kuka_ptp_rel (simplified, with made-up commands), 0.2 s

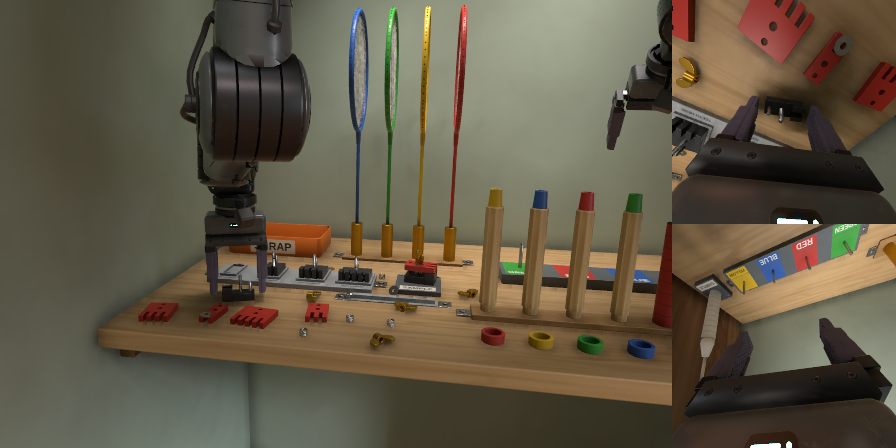R joints -2 18 0 123 -69 -79 88, 460 -256 268, 57 -8 -82, 16 99 2, 94. L joints -10 -3 28 92 -16 -82 8, 323 390 26, 0 0 -100, -35 94 0, 68. Torso joints 533. Base. Camera -450 80 318, 96 18 -22, 19 -98 1

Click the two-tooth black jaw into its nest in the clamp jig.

L: PTP_REL {A1 0.08, A2 0.33, A3 -0.33, A4 -1.04, A5 0.26, A6 0.86, A7 0.08}
